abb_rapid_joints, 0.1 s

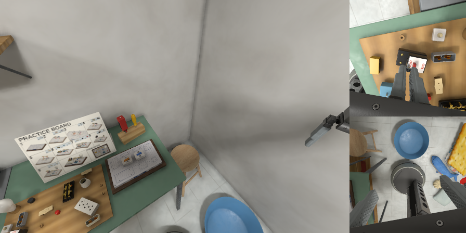R joints 166 61 -135 140 -84 40 -162, 308 -400 545, 0 0 -100, -64 -76 0, 110. L joints 51 94 -115 86 -27 6 4, 160 713 122, 1 1 -100, 99 15 1, 8. Torso joints 933. Base. Head 1 43. Camera 130 1 834, 73 1 -68, 1 -100 0
T_ROB_R: MoveAbsJ [166.4,60.5,-134.9,139.9,-83.6,40.0,-162.4], vmax, fine, tool0;
T_ROB_R: g_MoveTo 110.0;
T_ROB_L: MoveAbsJ [51.4,94.5,-114.7,86.0,-26.7,6.1,3.6], vmax, fine, tool0;
T_ROB_L: g_MoveTo 8.0;
Set_torso [933.3];
Set_base [0.0,0.0,0.0];
Set_head [0.9,43.3];

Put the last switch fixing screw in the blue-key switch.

T_ROB_R: MoveAbsJ [166.4,60.5,-134.9,139.9,-83.5,40.1,-162.3], vmax, fine, tool0;
T_ROB_L: MoveAbsJ [54.5,92.6,-109.5,92.5,-35.2,-0.4,18.7], vmax, fine, tool0;
T_ROB_L: g_MoveTo 5.4;
